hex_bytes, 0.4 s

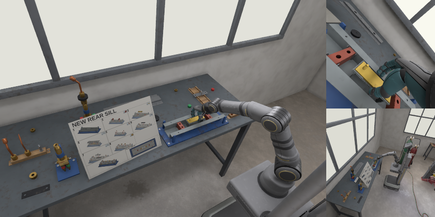R 261 883 897, -1 100 1, -47 -1 88, 41, tips 13 11 105, 20 65 106, 6 65 105. Base. Camera 960, 4 67 74, 100 -7 0

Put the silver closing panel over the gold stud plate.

7FE8027028008008007A07FF81F800800800800800800800800800800
